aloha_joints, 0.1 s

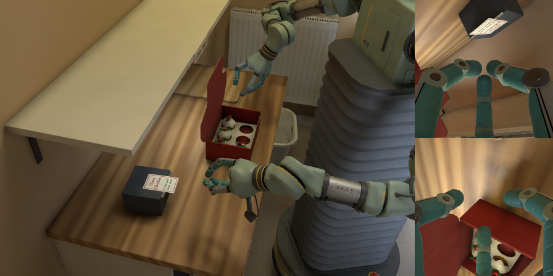R joints 52 46 -69 136 81 -126 -15, 440 -204 113, 48 -6 -88, -62 69 -38, 51, tips 0 -34 147, 29 17 146, -29 17 147. L joints 39 53 -37 90 100 -48 -108, 633 290 164, 66 -56 -50, 65 76 0, 8, tips 0 12 147, 10 -6 147, -10 -5 147. Torso joints 470. Base. Camera 746 988 886, -11 -76 -64, -99 14 1
[0.672, 0.924, -0.647, 1.563, 1.746, -0.832, -1.885, 0.05, 0.000, 0.012, 0.147, 0.010, -0.006, 0.147, -0.010, -0.005, 0.147, 0.903, 0.801, -1.209, 2.380, 1.410, -2.197, -0.254, 0.36, 0.000, -0.034, 0.147, 0.029, 0.017, 0.146, -0.029, 0.017, 0.147, 0.470, 0.000, 0.000, 0.000]

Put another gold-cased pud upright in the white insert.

[0.673, 0.923, -0.647, 1.561, 1.745, -0.832, -1.884, 0.06, 0.000, 0.012, 0.147, 0.010, -0.006, 0.147, -0.011, -0.006, 0.147, 0.850, 0.916, -1.143, 2.277, 1.259, -2.037, -0.419, 0.36, 0.000, -0.033, 0.147, 0.029, 0.017, 0.146, -0.029, 0.017, 0.147, 0.470, 0.000, 0.000, 0.000]
